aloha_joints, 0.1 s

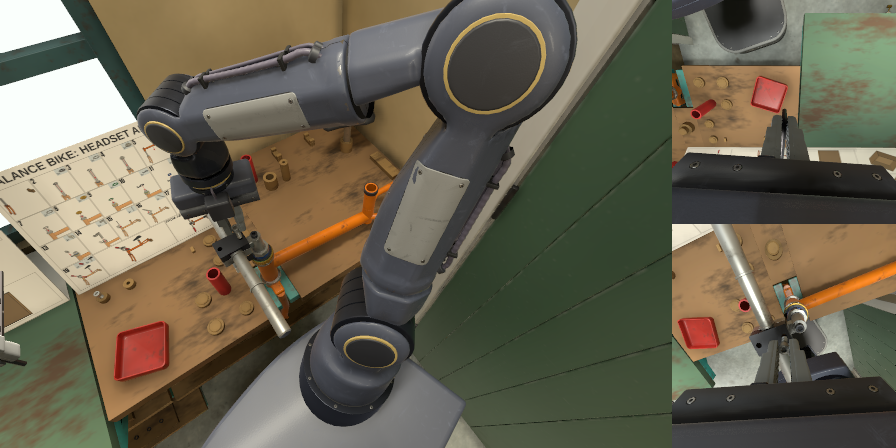R joints -25 2 -7 115 -20 71 -122, 338 -183 1054, 0 0 -100, -53 -85 0, 12. L joints -35 14 -15 99 -16 75 3, 401 140 1081, 0 0 -100, 37 93 0, 5. Torso joints 511. Base. Camera 16 -56 1512, 34 -43 -83, -78 -62 0
[-0.612, 0.246, -0.264, 1.731, -0.271, 1.306, 0.061, 0.05, -0.443, 0.039, -0.128, 2.002, -0.347, 1.233, -2.125, 0.11, 0.511, 0.000, 0.000, 0.000]

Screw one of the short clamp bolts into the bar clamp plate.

[-0.613, 0.245, -0.264, 1.731, -0.271, 1.305, 0.061, 0.00, -0.438, 0.047, -0.131, 2.013, -0.349, 1.212, -2.126, 0.00, 0.511, 0.000, 0.000, 0.000]
